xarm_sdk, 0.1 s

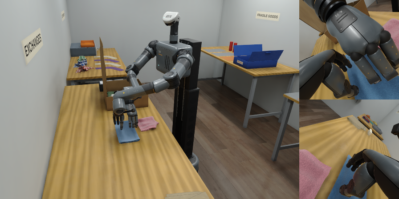R 498 232 66, 0 0 -100, 23 97 0, 52, tips 17 12 124, 27 81 125, 6 81 125, -16 81 121. L 587 211 65, 0 0 -100, 22 98 0, 52, tips 17 -12 124, 27 -81 125, 6 -81 125, -16 -81 121. Base. Camera 1053 1481 860, -43 -80 -41, -88 47 1
right.set_servo_cartesian([498.4, 232.2, 65.9, 179.8, 0.0, 167.0])
right.set_gripper_position(459)
right.move_thumb(16.6, 12.4, 123.5)
right.move_index(26.6, 80.9, 124.8)
right.move_middle(5.6, 80.7, 124.9)
right.move_ring(-15.6, 81.0, 121.3)
left.set_servo_cartesian([587.0, 211.1, 64.7, -179.9, -0.3, 167.5])
left.set_gripper_position(463)
left.move_thumb(16.9, -12.3, 123.6)
left.move_index(26.7, -81.2, 125.1)
left.move_middle(5.6, -81.1, 124.7)
left.move_ring(-15.6, -80.9, 120.7)
base.move(0.0, 0.0, 0.0)

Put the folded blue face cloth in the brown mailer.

right.set_servo_cartesian([499.1, 233.2, 56.7, 179.7, 0.0, 167.0])
right.set_gripper_position(458)
right.move_thumb(16.7, 12.1, 123.5)
right.move_index(26.6, 81.2, 124.8)
right.move_middle(5.6, 80.8, 124.8)
right.move_ring(-15.6, 80.4, 121.3)
left.set_servo_cartesian([587.7, 212.1, 56.5, -179.9, -0.3, 167.5])
left.set_gripper_position(460)
left.move_thumb(17.0, -12.0, 123.6)
left.move_index(26.7, -81.0, 125.1)
left.move_middle(5.6, -81.7, 124.7)
left.move_ring(-15.7, -80.4, 120.9)
